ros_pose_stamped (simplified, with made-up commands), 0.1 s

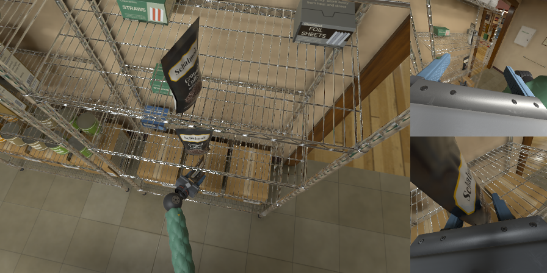R 557 -702 100, 30 -87 -39, -94 -33 0, 53. L 554 96 1043, -8 -99 -7, -100 8 2, 110. Camera 235 -543 1382, 34 -22 -92, -57 -82 -2
right_pose: {position: {x: 0.5571, y: -0.7016, z: 0.0999}, orientation: {x: 0.680, y: -0.481, z: 0.450, w: 0.322}}
right_gripper: {position: 0.0533}
left_pose: {position: {x: 0.5539, y: 0.0963, z: 1.0428}, orientation: {x: 0.502, y: -0.531, z: 0.458, w: 0.505}}
left_gripper: {position: 0.1100}

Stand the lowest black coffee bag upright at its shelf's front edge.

right_pose: {position: {x: 0.5569, y: -0.7019, z: 0.0997}, orientation: {x: 0.680, y: -0.482, z: 0.450, w: 0.322}}
right_gripper: {position: 0.0544}
left_pose: {position: {x: 0.5536, y: 0.0963, z: 1.0430}, orientation: {x: 0.502, y: -0.531, z: 0.458, w: 0.506}}
